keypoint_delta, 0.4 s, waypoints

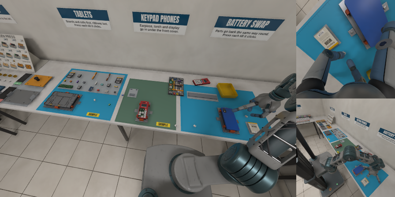R 661 622 349, -1 100 0, 1 0 100, 15, tips 0 -17 158, 124 0 138, 0 17 158, -124 0 138. Base. Camera 693, 0 81 59, 100 0 0

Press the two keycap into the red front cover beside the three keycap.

R525530501503499505503499496t500500500i500500500m500500500r500500499 B500500500
